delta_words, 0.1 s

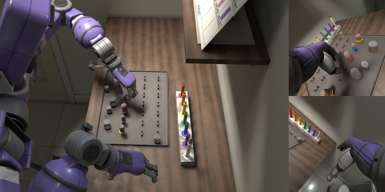R -44 792 376, 0 100 0, 99 0 13, 96, tips 15 -12 123, 21 106 124, 4 106 125, -13 107 122. L -91 977 831, 1 100 -1, -82 1 57, 34, tips 15 -22 125, 24 -71 126, 6 -71 125, -10 -40 66. Base. Camera 1055, -1 77 64, 100 1 0

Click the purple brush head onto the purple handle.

R right 0 L left 3 down 3 away 1 tipaway 0 close 1t500500500i500500500m500501500r500500500 B500500500
